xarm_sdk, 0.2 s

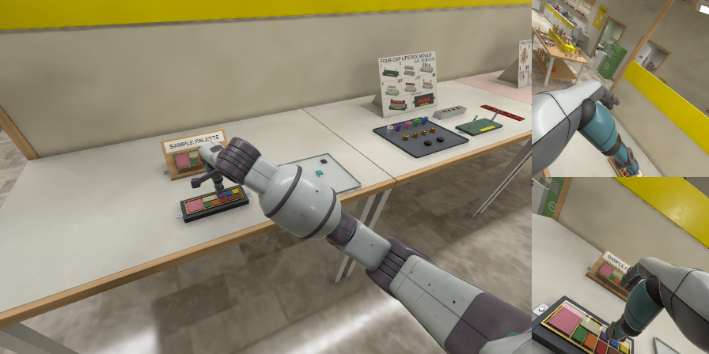R 801 -96 95, 36 4 -93, 93 9 36, 91, tips 21 2 154, 30 113 155, 6 113 155. L 621 100 581, 76 -48 -43, -53 -85 0, 119, tips 21 14 152, 30 -130 154, 6 -130 154. Head -23 40. Camera 210 -32 565, 70 -30 -64, -39 -92 0
right.set_servo_cartesian([800.9, -96.1, 95.4, 158.8, -0.2, 95.6])
right.set_gripper_position(651)
right.move_thumb(21.0, 1.8, 153.6)
right.move_index(29.6, 113.5, 154.8)
right.move_middle(5.6, 113.2, 154.6)
left.set_servo_cartesian([620.5, 100.2, 580.7, 179.6, -64.2, -31.7])
left.set_gripper_position(850)
left.move_thumb(21.4, 13.5, 151.9)
left.move_index(29.9, -129.6, 153.6)
left.move_middle(5.8, -130.1, 154.5)
head.move(-22.8, 40.2)

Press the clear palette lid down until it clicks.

right.set_servo_cartesian([800.7, -142.6, 118.0, 156.1, -0.5, 95.6])
right.set_gripper_position(715)
right.move_thumb(21.1, -2.6, 153.6)
right.move_index(30.1, 118.2, 154.7)
right.move_middle(5.6, 118.4, 154.6)
left.set_servo_cartesian([620.4, 99.6, 580.4, 179.7, -64.2, -31.7])
left.move_thumb(21.3, 13.5, 151.9)
left.move_index(29.9, -129.5, 153.6)
